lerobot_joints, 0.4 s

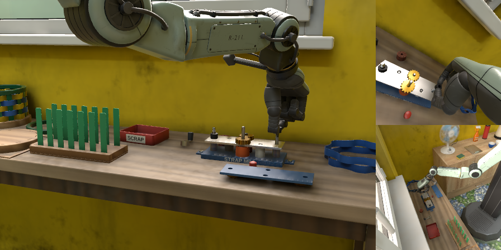R joints 49 29 62 17 -58 -28, 580 -465 68, 0 0 -100, 91 -42 0, 5, tips 22 38 129, 24 70 131, 8 54 76, -13 51 67. Torso joints 698. Camera -351 -340 304, 97 9 -23, 9 -100 0
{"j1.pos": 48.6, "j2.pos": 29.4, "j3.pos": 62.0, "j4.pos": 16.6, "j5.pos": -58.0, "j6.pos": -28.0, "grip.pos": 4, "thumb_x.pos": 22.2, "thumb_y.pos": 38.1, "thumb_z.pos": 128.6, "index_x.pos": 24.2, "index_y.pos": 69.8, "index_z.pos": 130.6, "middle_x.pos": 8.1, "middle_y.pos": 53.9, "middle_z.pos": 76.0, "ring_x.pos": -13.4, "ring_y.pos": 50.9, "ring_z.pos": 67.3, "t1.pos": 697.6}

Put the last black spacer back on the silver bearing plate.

{"j1.pos": 48.6, "j2.pos": 29.5, "j3.pos": 61.3, "j4.pos": 16.7, "j5.pos": -57.3, "j6.pos": -28.3, "grip.pos": 0, "thumb_x.pos": 23.4, "thumb_y.pos": 43.0, "thumb_z.pos": 126.7, "index_x.pos": 24.8, "index_y.pos": 65.3, "index_z.pos": 128.6, "middle_x.pos": 8.2, "middle_y.pos": 53.7, "middle_z.pos": 76.3, "ring_x.pos": -13.4, "ring_y.pos": 50.9, "ring_z.pos": 67.2, "t1.pos": 697.6}
